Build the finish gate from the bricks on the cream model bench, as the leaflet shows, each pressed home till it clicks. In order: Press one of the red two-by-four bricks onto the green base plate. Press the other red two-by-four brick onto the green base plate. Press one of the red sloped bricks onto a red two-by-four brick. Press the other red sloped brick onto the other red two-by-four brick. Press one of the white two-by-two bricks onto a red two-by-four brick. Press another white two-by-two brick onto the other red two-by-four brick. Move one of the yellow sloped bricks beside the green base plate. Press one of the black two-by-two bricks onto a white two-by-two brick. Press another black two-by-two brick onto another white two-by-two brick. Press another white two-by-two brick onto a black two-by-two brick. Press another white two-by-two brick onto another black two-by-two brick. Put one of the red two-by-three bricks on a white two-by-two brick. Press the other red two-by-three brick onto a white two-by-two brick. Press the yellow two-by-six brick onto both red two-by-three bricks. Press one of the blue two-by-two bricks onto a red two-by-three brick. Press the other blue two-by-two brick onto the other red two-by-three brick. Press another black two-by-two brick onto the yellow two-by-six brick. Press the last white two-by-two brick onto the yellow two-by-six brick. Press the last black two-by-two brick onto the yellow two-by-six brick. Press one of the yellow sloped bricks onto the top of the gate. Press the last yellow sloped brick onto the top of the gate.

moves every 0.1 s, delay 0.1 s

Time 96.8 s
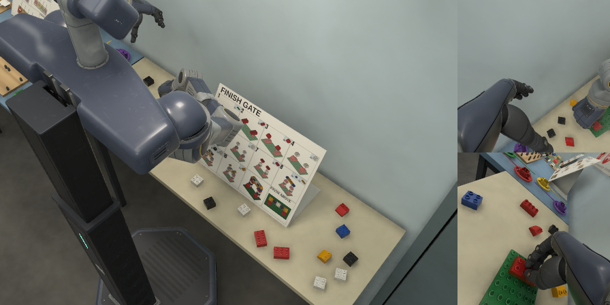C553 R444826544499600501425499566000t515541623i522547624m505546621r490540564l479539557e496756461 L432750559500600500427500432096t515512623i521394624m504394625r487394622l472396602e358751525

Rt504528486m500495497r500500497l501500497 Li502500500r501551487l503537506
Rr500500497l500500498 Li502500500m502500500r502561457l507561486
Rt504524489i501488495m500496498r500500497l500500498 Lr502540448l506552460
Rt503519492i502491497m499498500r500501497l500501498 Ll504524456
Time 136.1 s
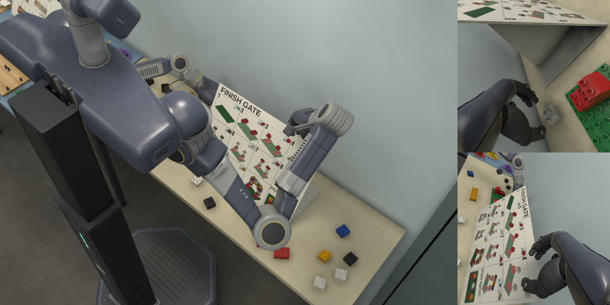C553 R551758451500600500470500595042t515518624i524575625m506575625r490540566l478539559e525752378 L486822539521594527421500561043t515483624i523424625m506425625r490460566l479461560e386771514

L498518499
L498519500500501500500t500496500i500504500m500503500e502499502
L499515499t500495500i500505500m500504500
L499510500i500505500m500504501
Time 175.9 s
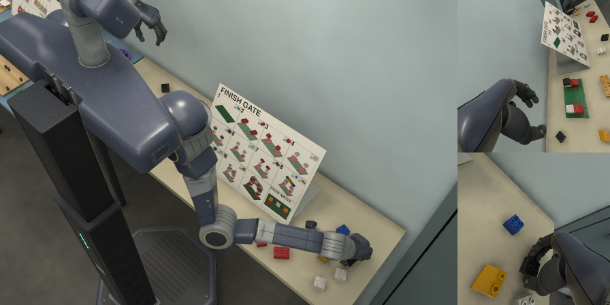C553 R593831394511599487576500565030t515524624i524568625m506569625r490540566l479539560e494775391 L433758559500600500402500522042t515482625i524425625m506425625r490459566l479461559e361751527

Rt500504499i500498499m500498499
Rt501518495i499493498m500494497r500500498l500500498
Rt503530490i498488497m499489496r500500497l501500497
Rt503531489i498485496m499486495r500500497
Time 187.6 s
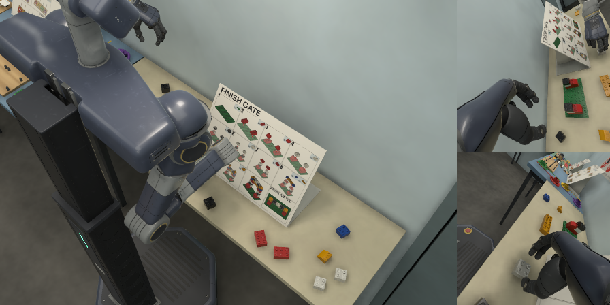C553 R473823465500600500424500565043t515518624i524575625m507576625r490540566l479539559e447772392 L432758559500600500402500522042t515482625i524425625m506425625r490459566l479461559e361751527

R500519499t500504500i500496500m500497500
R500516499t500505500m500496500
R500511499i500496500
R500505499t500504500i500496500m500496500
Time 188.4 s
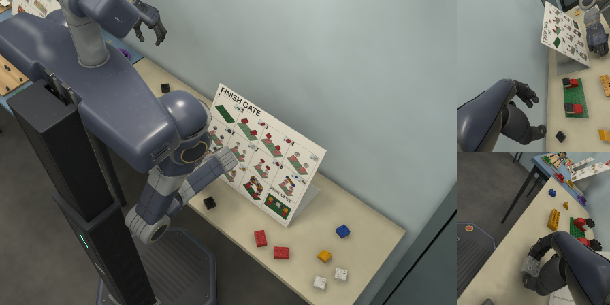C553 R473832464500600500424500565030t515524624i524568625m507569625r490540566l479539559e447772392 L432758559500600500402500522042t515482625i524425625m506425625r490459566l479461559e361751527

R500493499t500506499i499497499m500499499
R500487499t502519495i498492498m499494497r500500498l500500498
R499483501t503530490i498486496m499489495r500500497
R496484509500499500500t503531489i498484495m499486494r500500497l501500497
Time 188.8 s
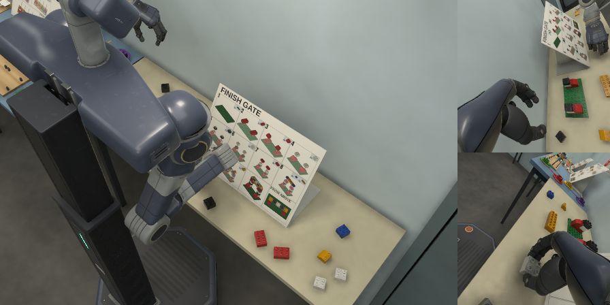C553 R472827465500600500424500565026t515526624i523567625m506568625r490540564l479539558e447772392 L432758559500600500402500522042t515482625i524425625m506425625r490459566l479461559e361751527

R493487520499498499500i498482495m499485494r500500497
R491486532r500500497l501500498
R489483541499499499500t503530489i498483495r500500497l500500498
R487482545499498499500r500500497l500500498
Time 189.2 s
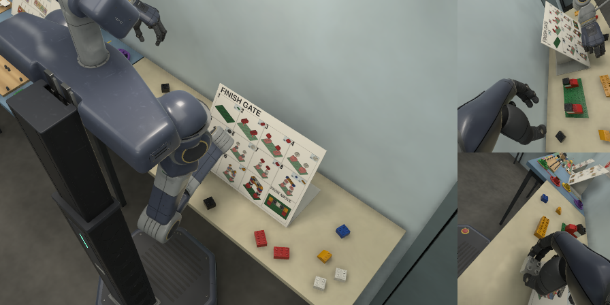C553 R468820478502600498423503563026t515526624i523566625m505567624r490540561l479539555e460777397 L432758559500600500402500522042t515482625i524425625m506425625r490459566l479461559e361751527

R486481546500498499500
R486481546500499499500r500501498l500501498
R486481547500499500500
R487482548499498500500
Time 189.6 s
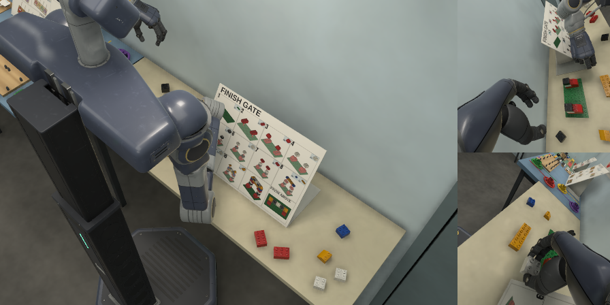C553 R462812499504600496421506561026t515526624i523566625m505567624r490541558l479540553e486779414 L432758559500600500402500522042t515482625i524425625m506425625r490459566l479461559e361751527

R488483548500498499500r500501498l500501498
R487486549501500500500
R486491550502502502500
R485498550503503503500r499502499l500501500
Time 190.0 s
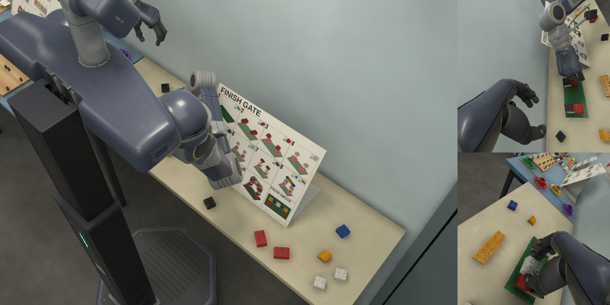C553 R457807522505600496421507560026t515526624i523566625m505567624r490541556l478541551e498771439 L432758559500600500402500522042t515482625i524425625m506425625r490459566l479461559e361751527

R484504548503503503500
R484509543503503502500
R485510538503503502500
R488510529503502502500
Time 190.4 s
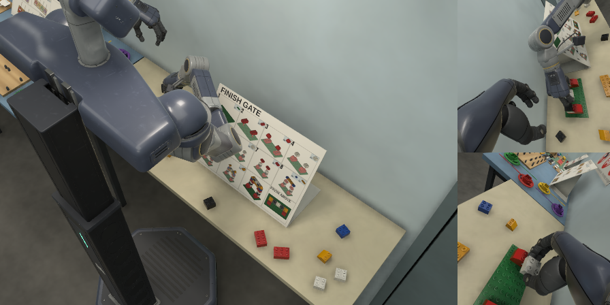C553 R449810541502600498423503564026t515526624i523566625m505567624r490543556l478542551e494762455 L432758559500600500402500522042t515482625i524425625m506425625r490459566l479461559e361751527

R492508520503502502500
R496504510
R499501502501501501500
Rt502531489
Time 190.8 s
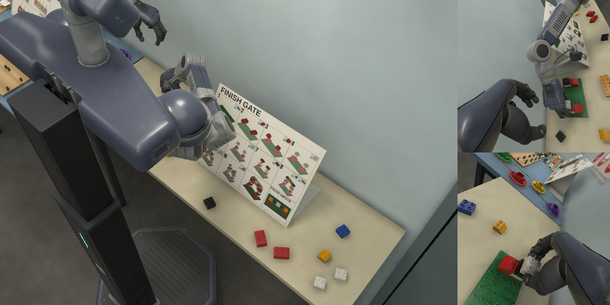C553 R447812548501600500424501565026t515526624i523566625m505567624r490543556l478542551e492760459 L432758559500600500402500522042t515482625i524425625m506425625r490459566l479461559e361751527

hold
hold
R501503499499500502500
R501507499497500505500
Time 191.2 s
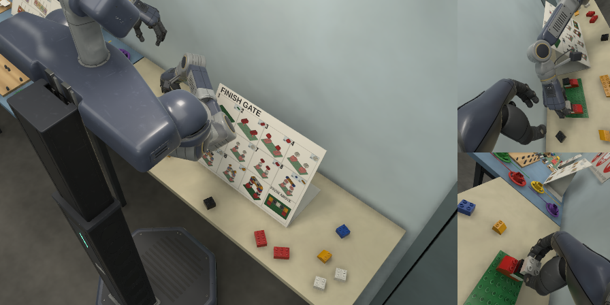C553 R447813547499600499424500566026t514526624i523566625m505567624r490543556l478542551e491760459 L432758559500600500402500522042t515482625i524425625m506425625r490459566l479461559e361751527

R499505500
R498501500499500501500
R499500498
R501500496
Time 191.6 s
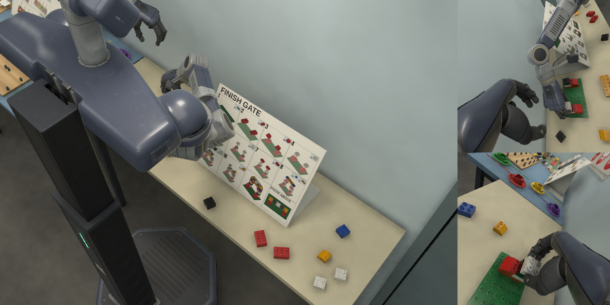C553 R446815548496600496424499566025t514526624i523566625m505567624r490543556l478542551e490759460 L432758559500600500402500522042t515482625i524425625m506425625r490459566l479461559e361751527

R501500498
R501500501
R499500500
R498500497
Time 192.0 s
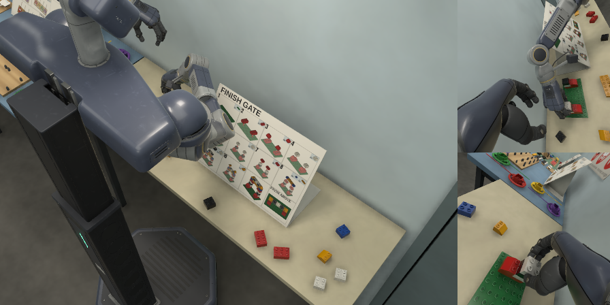C553 R447815548496600496425499566026t514526624i523566625m505567624r490543556l478542551e490759460 L432758559500600500402500522042t515482625i524425625m506425625r490459566l479461559e361751527

hold
R501502498
R501505498
R501508498
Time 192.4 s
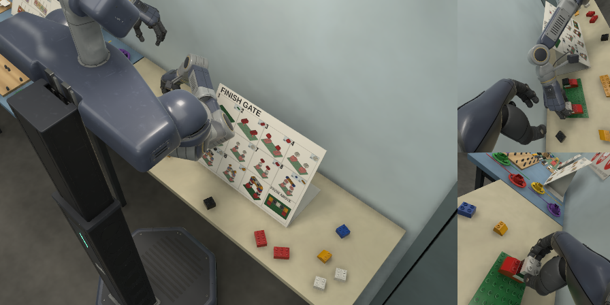C553 R446815548495600497425499566025t514526624i523566625m505567624r490543556l478542551e490759460 L432758559500600500402500522042t515482625i524425625m506425625r490459566l479461559e361751527

R502509498
hold
hold
R501509498
R501510498t502524492i499488496m500490496
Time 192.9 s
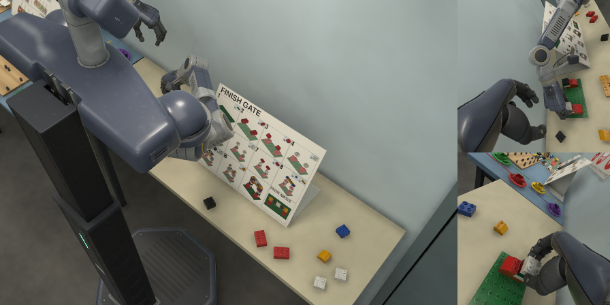C553 R446816548495600497425498566025t514526624i523566625m505566624r490543556l478542551e490759460 L432758559500600500402500522042t515482625i524425625m506425625r490459566l479461559e361751527

R501506498t501509498i500496499m500497499
R501502498t500499500i500501500m500501500
R501500498t500498500i500502500m500502500
R501498498t500497500i499503500m500503500e504498501
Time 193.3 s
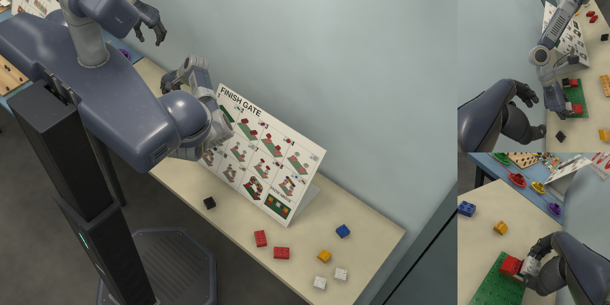C553 R446816548496600496424499566030t514523624i524568625m506568624r490543556l478542551e490759460 L432758560500600500402500522042t515482625i524425625m506425625r490459566l479461559e361751527

Rt500497500i499504500m500504500
Rt500494500i500507500m500507501r500498504l501498503
Rt501496500m500505501r500499504l500499503
Ri501503500m500502501r500498507l500499504
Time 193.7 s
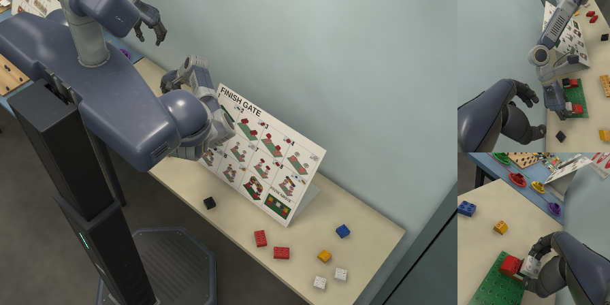C553 R447816548496600496425499566041t514518624i523575625m506575625r490541559l478541553e491758460 L432758559500600500402500522042t515482625i524425625m506425625r490459566l479461559e361751527

R500498499r500500504l500499502
R500495499r500500503l500500502
R500491498r500500502l501498503
R500485498r500500502
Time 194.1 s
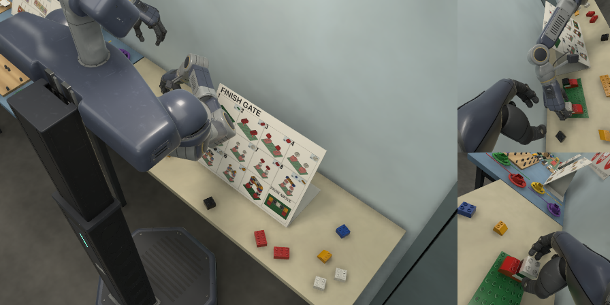C553 R446814548496600496424499566042t515518624i524575625m506575625r490541563l478540556e491758460 L432758559500600500402500522042t515482625i524425625m506425625r490459566l479461559e361751527

R501480497m501501500r500500502l501499503
R505479491500502500500r500500502
R509481481500504500500m500501500r500499501
R515482470500505499500
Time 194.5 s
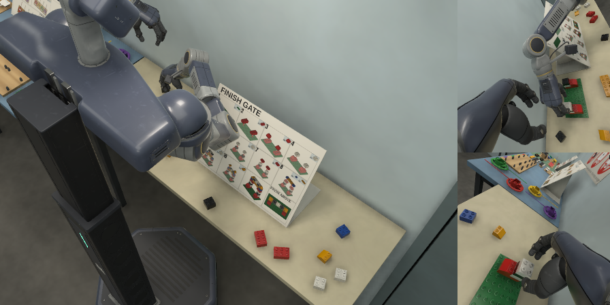C553 R448805544496600497427499568043t515518624i524575625m507576626r490541566l479539560e495761456 L432758559500600500402500522042t515482625i524425625m506425625r490459566l479461559e361751527

R520481461499505499500
R523481457499506500500
R524483455499506500500
R524484454499506499500
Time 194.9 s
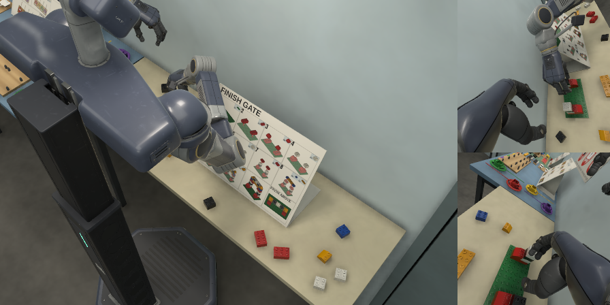C553 R458797526496600497433499574043t515518624i524575625m506576626r490540566l479539560e499770439 L432758559500600500402500522042t515482625i524425625m506425625r490459566l479461559e361751527

R525485454499506499500
R526487455499506499500
R527488455498506499500
R529489455498506499500
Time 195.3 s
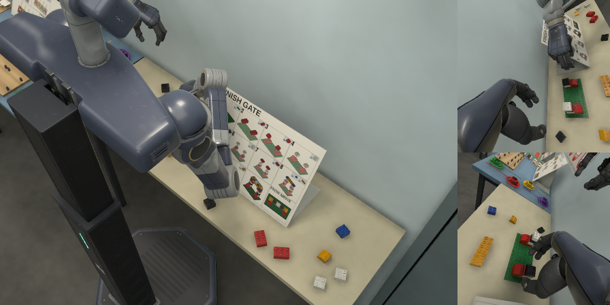C553 R470791507496600497441500581043t515518624i524575625m506576626r490540566l479539560e493777422 L432758559500600500402500522042t515482625i524425625m506425625r490459566l479461559e361751527

R530491455498506499500
R531493455498507499500
R532495457499508499500
R534499459499509499500
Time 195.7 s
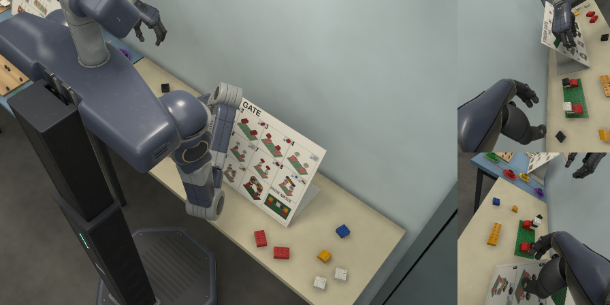C553 R484787488497600497451501587043t515518624i524575625m506576626r490540566l479539560e480780409 L432758559500600500402500522042t515482625i524425625m506425625r490459566l479461559e361751527

R537503461498511499500
R537508462499513499500
R536512462500514499500
R535513460500513499500
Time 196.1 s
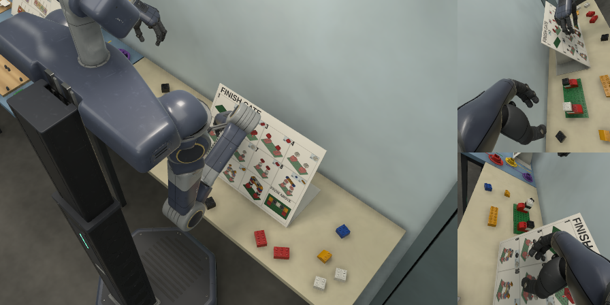C553 R500790471497600497469502595043t515518624i524575625m506576626r490540566l479539560e466779405 L432758559500600500402500522042t515482625i524425625m506425625r490459566l479461559e361751527

R534513459500511499500
R532513458500509500500
R532514457500509500500
R532514457500508499500
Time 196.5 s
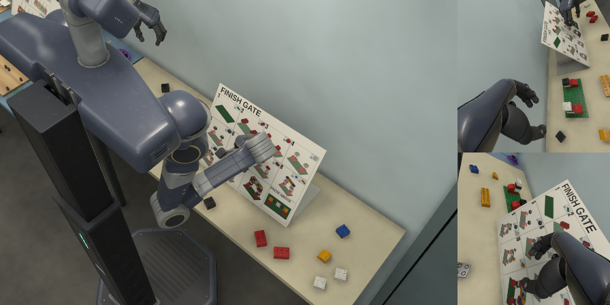C553 R514796453497600499485501599043t515518624i524575625m506576626r490540566l479539560e460778407 L432758559500600500402500522042t515482625i524425625m506425625r490459566l479461559e361751527

R531513457500508499500
R530512457499508499500
R529512456499507499500
R530513456500507500500
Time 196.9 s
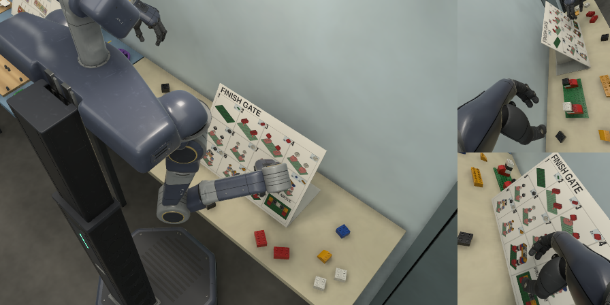C553 R528801434498600499496501600043t515518624i524575625m506576626r490540566l479539560e465779411 L432758559500600500402500522042t515482625i524425625m506425625r490459566l479461559e361751527

R529513457500507500500
R529513457500506499500
R529513456500506499500
R529513456499507499500
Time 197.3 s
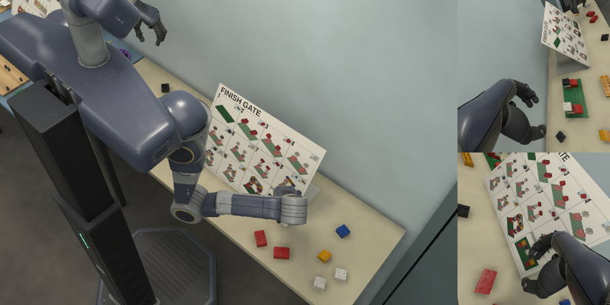C553 R541808415498600500507500600043t515518624i524575625m506576626r490540566l479539560e477780411 L432758559500600500402500522042t515482625i524425625m506425625r490459566l479461559e361751527

R528513457499507499500e529498489
R528513457500507500500
R528513456500507500500
R527513457500507499500
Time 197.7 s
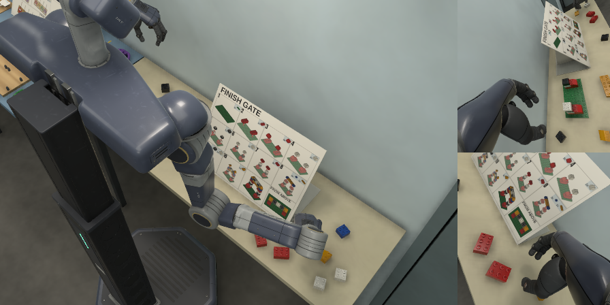C553 R554814397498600501517500598043t515518624i524575625m506576626r490540566l479539560e491778405 L432758559500600500402500522042t515482625i524425625m506425625r490459566l479461559e361751527

R527513457499507499500
R524513461499507499500
R521512466500507499500
R516511474500507499500
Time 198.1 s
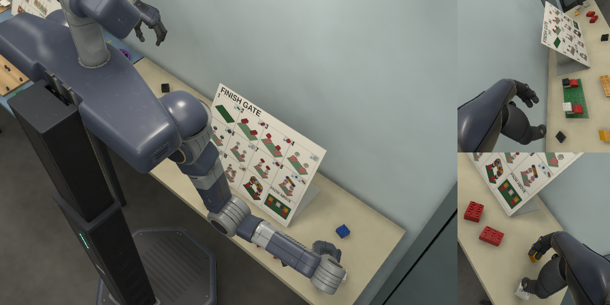C553 R564819381499600501527499596043t515518624i524575625m506576626r490540566l479539560e501775399 L433758559500600500402500522042t515482625i524425625m506425625r490459566l479461559e361751527

R510509482499506499500
R504505491
hold
hold
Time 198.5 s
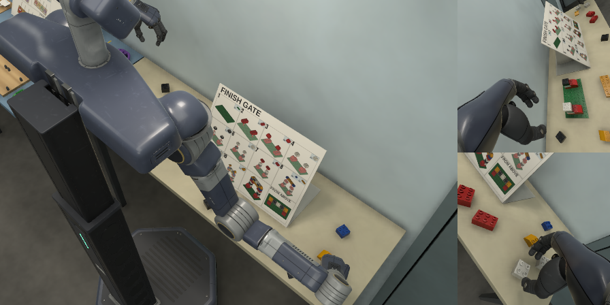C553 R568822375499600501533499594043t515518624i524575625m506576626r490540566l479539560e506772395 L433758559500600500402500522042t515482625i524425625m506425625r490459566l479461559e361751527

hold
hold
hold
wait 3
R497504500
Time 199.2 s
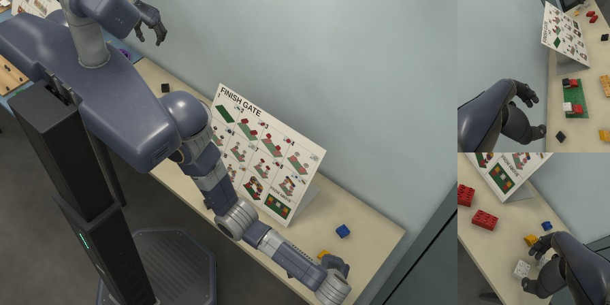C553 R568822375500600500533500594043t515518624i524575625m506576626r490540566l479539560e505772395 L433758559500600500402500522042t515482625i524425625m506425625r490459566l479461559e361751527

R496510500500499499500
R497515500
R498518500t500504500i500496500m500495500
R499516500i500495500
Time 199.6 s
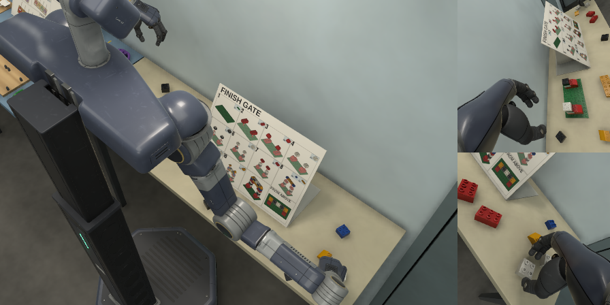C553 R567827375500600501532499595042t515518624i524575625m506576626r490540566l479539560e504772395 L433758559500600500402500522042t515482625i524425625m506425625r490459566l479461559e361751527

R499511499t500504500i500495500m500495500
R499505499t500504500i500495500m500495500
Ri500495500m500495500
R500500500t500503500i500495500m500494500
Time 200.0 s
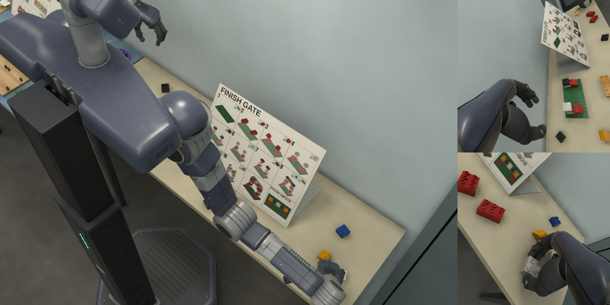C553 R567832375500600500532499595030t515523624i524568625m506568626r490540566l479539560e504772395 L433758559500600500402500522042t515482625i524425625m506425625r490459566l479461559e361751527

Rt500499500i500499500m500499500
Rt501512498i499495499m500495498r500500499l500500499
Rt502525493i498490497m500490495r500500497l501500497
Rt503533488i498485495m500486493
Rt503531489m499486494r500500497l501501497
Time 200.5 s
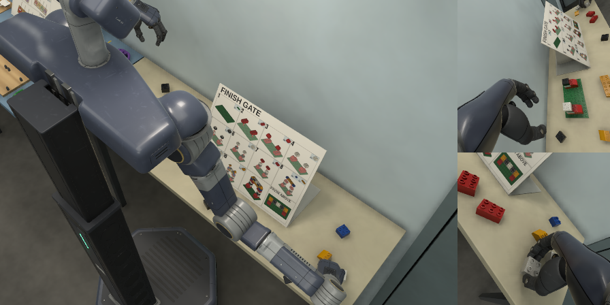C553 R567832375500600500532499595026t515525624i524566625m506566625r490540564l479539558e505772395 L433758559500600500402500522042t515482625i524425625m506425625r490459566l479461559e361751527

R499499499t503531489i498483495m499484494r500500497l501500497
R499496499l500500498
R499493500r500500497l500500498
R499487500
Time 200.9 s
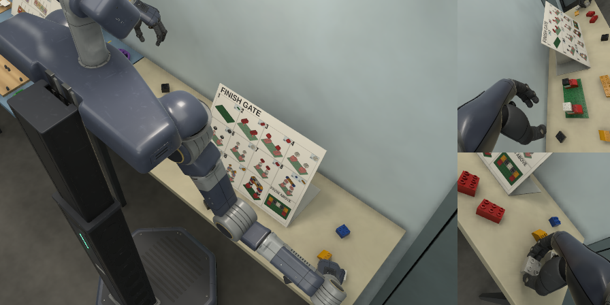C553 R567831375500600500532499595026t515525624i524566626m506566625r490540561l479539555e504773395 L433758559500600500402500522042t515482625i524425625m506425625r490459566l479461559e361751527

R499482500t503532488r500501497l500501498
R497477505503502500500
R495474512506504499500
R491470523506504499500r500501499l500501499
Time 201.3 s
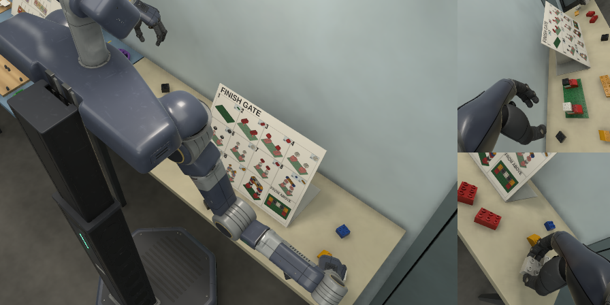C553 R567822377501600503534497594025t515525624i524566626m507566625r490541558l479540552e503774397 L433758559500600500402500522042t515482625i524425625m506425625r490459566l479461559e361751527

R487467533505503499500
R485467538505503499500
R484468540505503500500r499501499l500501499
R483470541504502500500
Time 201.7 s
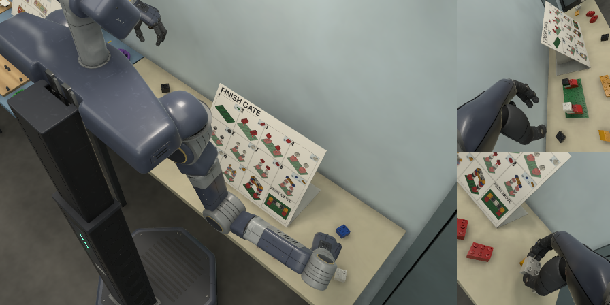C553 R561808392503599510539489592025t515525624i524566626m507566625r490541557l478541552e493778405 L433758559500600500402500522042t515482625i524425625m506425625r490459566l479461559e361751527

R482471542504502499500
R481472543504502499500
R481473543503502500500
R481474543503501500500
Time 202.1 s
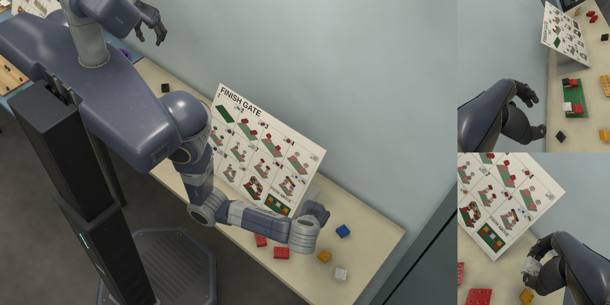C553 R553795411505599515542485590025t515525624i524566626m507566625r490542556l478542551e481780410 L433758559500600500402500522042t515482625i524425625m506425625r490459566l479461559e361751527

R481474543504501499500
R480475543504501499500
R479475543503501500500
R479476543503502500500
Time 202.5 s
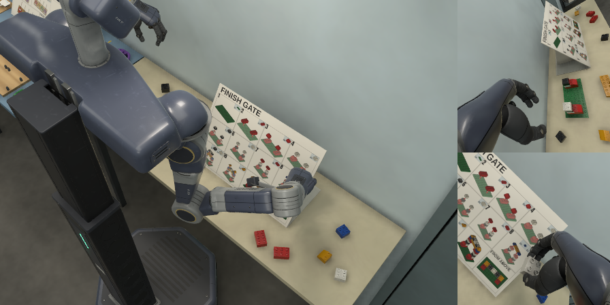C553 R545783431506598519543481588025t515525624i524566626m507566625r490542556l478542551e471780411 L432758559500600500402500522042t515482625i524425625m506425625r490459566l479461559e361751527

R478477543503502499500
R477478543503501499500
R476479542503501499500
R475480542503502499500
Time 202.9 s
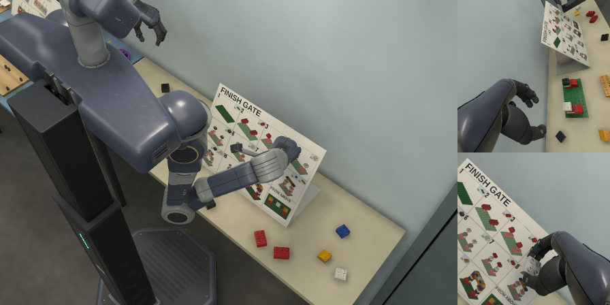C553 R534773451507597522545478586025t515525624i524566626m507566625r490542556l478542551e464779409 L432758559500600500402500522042t515482625i524425625m506425625r490459566l479461559e361751527

R474480542503502500500
R473481542503501500500
R473482542503501499500
R471483542503501499500
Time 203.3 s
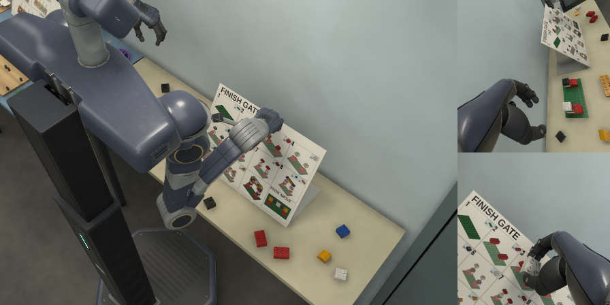C553 R524766468508597524547475585025t515525624i524566626m507566625r490542556l478542551e465779406 L432758559500600500402500522042t515482625i524425625m506425625r490459566l479461559e361751527

R470485541503502499500
R468487540503502499500
R466489539503502499500
R464492538501502500500e539497528
